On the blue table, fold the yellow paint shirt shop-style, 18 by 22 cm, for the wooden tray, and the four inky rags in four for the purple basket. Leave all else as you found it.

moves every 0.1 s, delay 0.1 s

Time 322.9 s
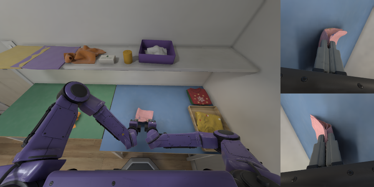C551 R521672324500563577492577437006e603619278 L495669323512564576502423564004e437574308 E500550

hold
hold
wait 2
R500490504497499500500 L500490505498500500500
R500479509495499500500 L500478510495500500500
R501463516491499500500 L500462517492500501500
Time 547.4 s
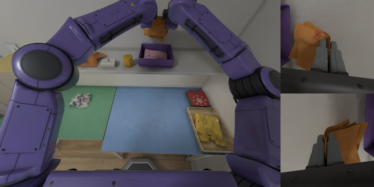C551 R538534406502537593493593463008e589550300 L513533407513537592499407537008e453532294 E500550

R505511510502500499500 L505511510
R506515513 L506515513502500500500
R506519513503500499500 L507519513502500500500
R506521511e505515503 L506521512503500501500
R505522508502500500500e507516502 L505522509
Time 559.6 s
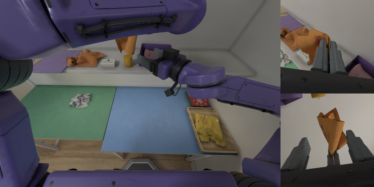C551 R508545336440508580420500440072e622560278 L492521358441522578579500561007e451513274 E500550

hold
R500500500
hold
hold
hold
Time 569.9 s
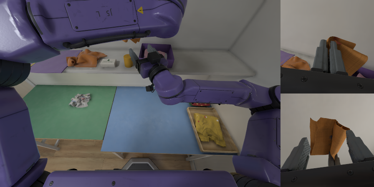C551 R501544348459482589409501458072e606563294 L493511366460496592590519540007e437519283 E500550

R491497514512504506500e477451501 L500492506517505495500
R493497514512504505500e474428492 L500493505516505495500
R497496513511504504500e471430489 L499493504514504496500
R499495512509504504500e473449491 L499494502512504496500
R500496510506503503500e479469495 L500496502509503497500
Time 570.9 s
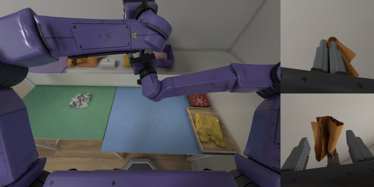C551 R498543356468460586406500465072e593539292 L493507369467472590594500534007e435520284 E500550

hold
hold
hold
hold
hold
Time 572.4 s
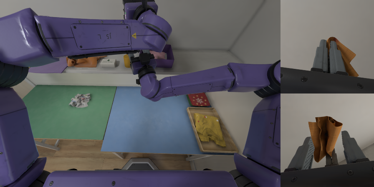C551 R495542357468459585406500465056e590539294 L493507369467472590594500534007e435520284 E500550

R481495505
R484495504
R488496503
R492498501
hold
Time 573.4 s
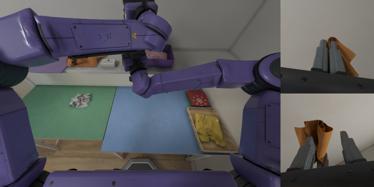C551 R488540359468459585406500465044e584538296 L493507369467472590594500534007e435520284 E500550

R495493512
R495492514
R495491515
R495491515
R494491515
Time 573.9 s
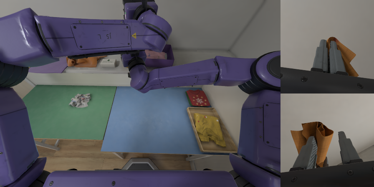C551 R486537364468459585406500465044e581537296 L493507369467472590594500534007e435520284 E500550

R494491515
R494491514
R495493512
R497494509
R499496506
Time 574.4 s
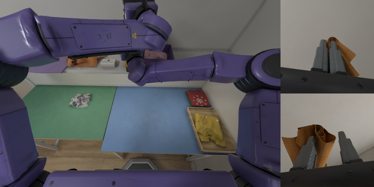C551 R484534370468459585406500465044e578536296 L493507369467472590594500534007e435520284 E500550

R499498503
hold
hold
hold
hold
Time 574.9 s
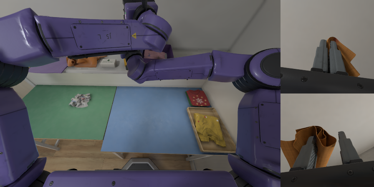C551 R483533371468459585406500465044e578536296 L493507369467472590594500534007e435520284 E500550

hold
hold
hold
R501499502500500500460
R501498504500500500460
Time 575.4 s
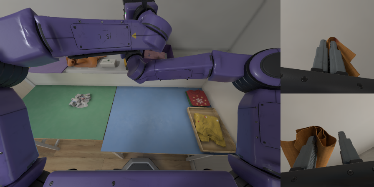C551 R483533371468459585406500465039e578536296 L493507369467472590594500534007e435520284 E500550

R501498504500500500461
hold
R500500501
hold
hold
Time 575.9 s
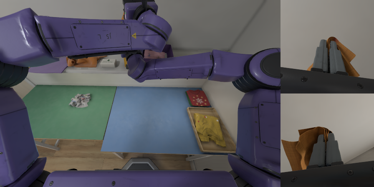C551 R484533372468459585406500465006e578536296 L493507369467472590594500534007e435520284 E500550

hold
hold
hold
hold
R503501497496500499500 L500500499497500499500
R507503494492500498500 L501501499493500497500
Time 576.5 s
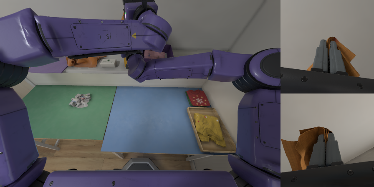C551 R484533372468460586406500465006e578536296 L493508369467473590594500534007e435520284 E500550

R512504489487500496500 L502502498488500495500
R516505486484500494500 L503503496484500494500
R518506483482500493500 L504504496481500493500
R518506482481500493500 L504504495480500493500
R519505481480500493500 L503505496480500493500e506500501
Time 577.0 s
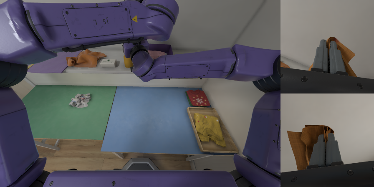C551 R490535367466481592406500465006e586529289 L494509368465495594594500535007e436519283 E500550

R519504481479501493500 L503505495480500493500e507501501
R519502481479501492500 L503505496480500493500e508501502
R518501481480500492500 L503504495480500493500e510500501
R516501481480500493500 L504505496480500493500
R515501481480501493500 L505506497480501493500
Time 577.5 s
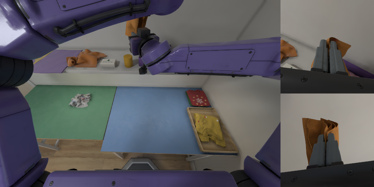C551 R497537360466511593406500466006e594522277 L495511366466524591594500535007e440519283 E500550

R513500481479502494500 L506508499480502493500
R511499481479502493500 L506508499480502493500
R509498480479502493500 L507510499480502493500
R508498480480502493500 L507510499480502493500
R508498481480502494500 L507510499481502493500
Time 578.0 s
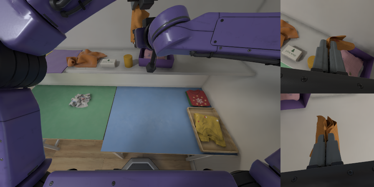C551 R502536352471539587405500468006e595517269 L498514366472552581595501533007e446520284 E500550

R509499484479502494500 L507511500481502493500
R510499487480501493500 L507511500481502493500
R511501490481500492500 L506510500482501492500
R513501494487497489500 L505509501488498489500
R515501498494494486500 L505507501495494486500
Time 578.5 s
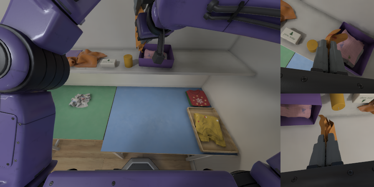C551 R507536347477563574405502469006e593515268 L500519366480573565595498531007e456523285 E500550

R517500501499492484500 L504506502500490484500e495505504
R518499504502490483500 L503506502502489483500
R520499507502490483500 L503506502503488482500
R521499510502490483500e509509506 L503506502503489482500
R521500511502490483500 L503506503503489482500
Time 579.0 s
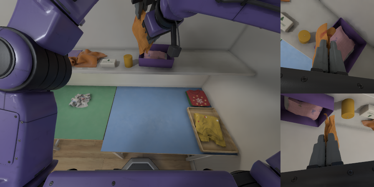C551 R515536349483567572414525456006e595517269 L502521367489576565585474545007e453524286 E500550

R521500512503489483500 L503506503502489483500
R520500512503489483500 L503506503502488483500
R519499512503489483500 L503506502502488482500
R518499512503490483500 L503506502503489482500
R516498512503490483500 L503506502503489482500
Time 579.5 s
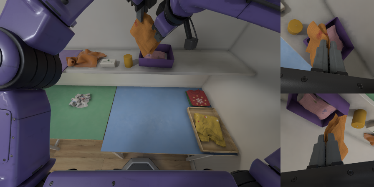C551 R522535354487568572428544446006e598520272 L503524368496575566570455555007e447523287 E500550

R513498512502490483500 L503505503503489482500
R512497512502490482500 L503505503502489482500
R512496512503490482500e499504508 L503505503502489482500e487502503
R511494512503490482500 L504506502502489483500
R511493512503490483500 L503505503503489483500
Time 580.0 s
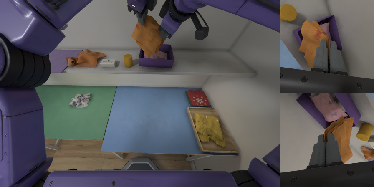C551 R527534359493567573449561439006e598522274 L504526369504572569547438562007e441524288 E500550

R510492512503489483500 L503506503503488482500
R510491512503489483500 L503505503503488482500
R509490513503489483500 L503505502502489482500
R508489513503490483500 L503505503502489483500
R507489513503490484500 L503505503502489483500e489502501
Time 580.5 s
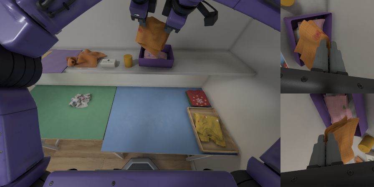C551 R531531364498566575475573436006e596523276 L506528370510568573520427565007e436524287 E500550

R505490511502492486500 L502504503502491485500
R504492509502493489500 L501503502502493488500
L501502501
R501498502501498496500
hold
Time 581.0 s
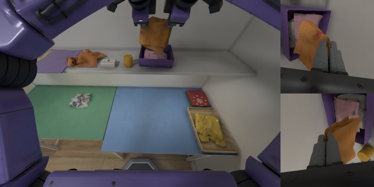C551 R532528367500564577491577436006e595523277 L506530371513564575503424565007e433524288 E500550

hold
hold
hold
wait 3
L500500499500499500500
hold
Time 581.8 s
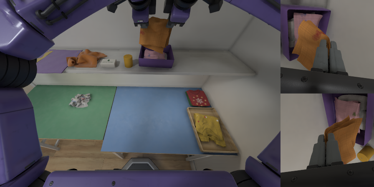C551 R533528367501564577492577436006e595523277 L506530371513564575503424565007e433524288 E500550

hold
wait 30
R501499505501500500500e501504504 L502499505501500500500
R503499510502500500500e501506505 L504499511503500499500
R506499517504500500500 L506500519505500499500
R508499522506499500500 L509501525506500499500
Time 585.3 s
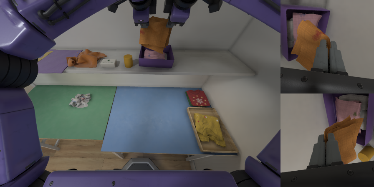C551 R533528369501563578492577437006e595524279 L507529373512563577502423563007e435525288 E500550

R509500525507499500500 L509500528507500499500
R509499526508500500500 L510499529507499499500
R509499526508500500500 L509500529508499499500
R508499526508500499500 L509501529508499499500
R507500527508500499500e500509510 L508501529508500499500e516512509
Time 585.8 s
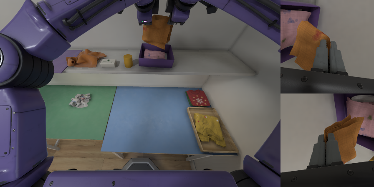C551 R537528380501555584492583445006e595526281 L511529385512555583501417555007e442528291 E500550

R507500528507500499500e499510511 L508501529508500499500e517513509
R507501528507500500500 L507502530508500499500
R507502528507500500500 L507503530507500499500
R506504528507500500500 L507504529507500500500
R506505528506500499500 L507505528506500500500
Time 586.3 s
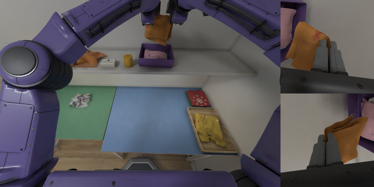C551 R539528390501548588492588453006e594530285 L514530396513548587500412548007e450533294 E500550

R506507528506500499500 L506506528507499499500
R506509528506500499500 L506508528507499499500
R506512527507500500500 L506509527507500499500
R506513525507500500500e500513510 L506511526507500499500
R506516523506500500500 L506514523
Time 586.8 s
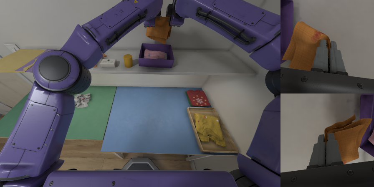C551 R542532402502539592493592461006e592533289 L516534408513539591499408540007e460539296 E500550

R506519520505500500500 L506518520505500500500
R505523516 L505522516504500500500
R503526511503500500500 L503525512
R501528507 L502527508
R500528503 L500528505
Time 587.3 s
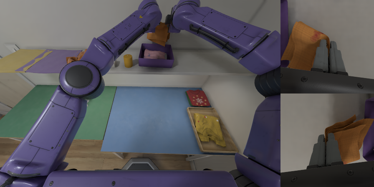C551 R543540409502535594493594465006e593538292 L518542415513535593499406535007e464545298 E500550

R500529500499500500500e507510503 L500529500e483505507
R500529496497500500500 L500529496498500500500e481503507
R500525490495500500500 L499527489495500500500
R498521483493500500500 L498523482493500501500
R497519477492500500500 L497519476492500501500
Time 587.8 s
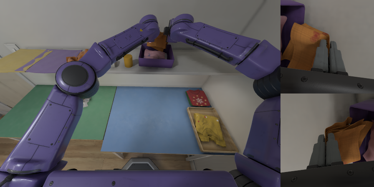C551 R543552407502538592493592462006e596540292 L518554413513538592499408539007e456546300 E500550

R498516474492500500500 L497517473492500501500
R497516473491500501500 L497517472491500501500
R498517473490500501500 L497518473490500501500
R498517474489499501500e510500493 L497519473489501501500
R498516474489499501500e509500494 L498518473489501501500
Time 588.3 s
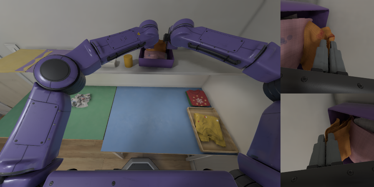C551 R543558398501548588492588452006e600539289 L517560403512548587500412548007e448541300 E500550

R498515473488499501500e508500494 L498517472488501501500
R497514473489500501500e506498494 L497516472488500501500
R498512477490500500500 L498513476490500501500
R498509482492500500500 L498509482492500501500
R499506489 L499506489
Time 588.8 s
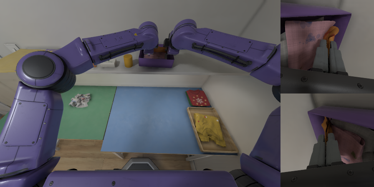C551 R542564387500560580492580440006e603539286 L516567393512560579501420560007e443539299 E500550

hold
hold
hold
hold
L499499500500500500535
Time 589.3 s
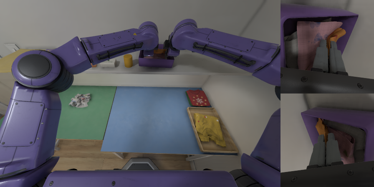C551 R542565385500563578492578437006e603538286 L516568391512562577502422563012e442538298 E500550

L499497500
L496494499
L492491499e493499500
L487488498e488498499
L483486497
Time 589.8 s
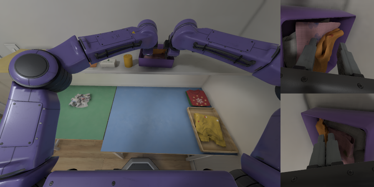C551 R542565385500563578492578438006e603538286 L514566391512562577502422563042e440538298 E500550

L480485496
L478484496
L477484495
L477485494
L479485493
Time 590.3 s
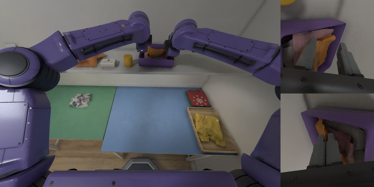C551 R542565385500563578492578438006e603538286 L506559389512562577502422563042e433535296 E500550

L482485493
L488488495
L494493497
hold
hold
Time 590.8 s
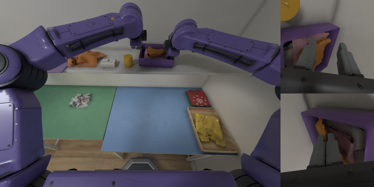C551 R542565385500563578492578438006e603538286 L501555387512562577502422563042e428533294 E500550

hold
hold
R499500500500500500524 L500499499
R500500500 L500498497499500500500e500502502
R501499499 L500497495498500500500
R503498497 L500495493497500500500
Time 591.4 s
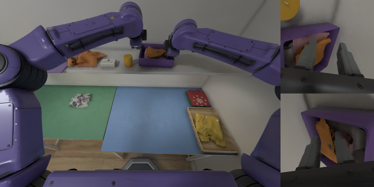C551 R542565385500563578492578437030e603538286 L501555386512563577502423563042e428534294 E500550

R505495493 L501492490496500500500
R508491489 L501489487496500501500
R512488484 L502487483495500501500
R514485481 L502485481494500501500
R516482479498500500500 L502484479493500501500
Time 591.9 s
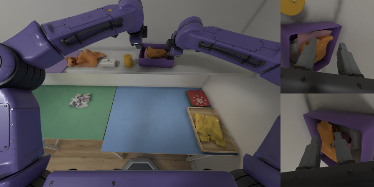C551 R546561380500563578492578438030e607538282 L501550381512568572502427569042e429531292 E500550

R517480477495500501500 L502484479493500500500
R515476476492500501500e509496487 L502485480493500500500
R512473476490500501500 L501486483494500500500
R508470477488500501500 L501489486495500501500
R505470480488500501500 L501492490
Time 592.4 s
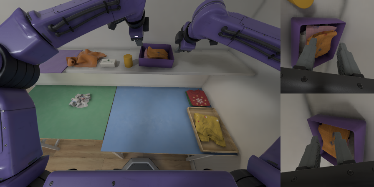C551 R551551371499571570491570429030e610535277 L502545373511574566503433574042e430527290 E500550

R502477485 L500495494498500500500
R500487492495500500500
R500495497 L499499499499500500500
hold
hold
